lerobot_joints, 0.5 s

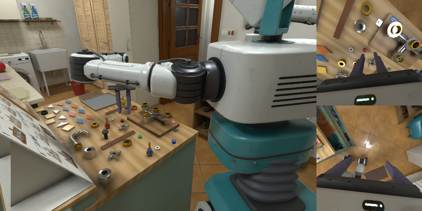R joints 128 50 -102 111 -61 97 -120, 383 -217 259, 0 0 -100, 0 -100 0, 128. L joints 99 63 -104 87 95 -88 9, 472 416 70, -7 2 -100, -25 -97 0, 36. Torso joints 367. Base. Camera -369 388 481, 89 -16 -42, -18 -98 -2
{"right_j1.pos": 128.0, "right_j2.pos": 49.9, "right_j3.pos": -102.4, "right_j4.pos": 111.1, "right_j5.pos": -61.4, "right_j6.pos": 97.4, "right_j7.pos": -119.6, "right_grip.pos": 100, "left_j1.pos": 98.6, "left_j2.pos": 63.1, "left_j3.pos": -104.3, "left_j4.pos": 86.9, "left_j5.pos": 94.7, "left_j6.pos": -87.6, "left_j7.pos": 8.5, "left_grip.pos": 28, "t1.pos": 366.5, "forward.pos": 0.0, "left.pos": 0.0, "turn_left.pos": 0.0}

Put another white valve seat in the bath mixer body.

{"right_j1.pos": 128.1, "right_j2.pos": 49.9, "right_j3.pos": -102.4, "right_j4.pos": 111.1, "right_j5.pos": -61.4, "right_j6.pos": 97.4, "right_j7.pos": -119.6, "right_grip.pos": 100, "left_j1.pos": 92.2, "left_j2.pos": 61.4, "left_j3.pos": -102.8, "left_j4.pos": 68.5, "left_j5.pos": 94.9, "left_j6.pos": -80.5, "left_j7.pos": 4.3, "left_grip.pos": 28, "t1.pos": 366.6, "forward.pos": 0.0, "left.pos": 0.1, "turn_left.pos": 0.0}
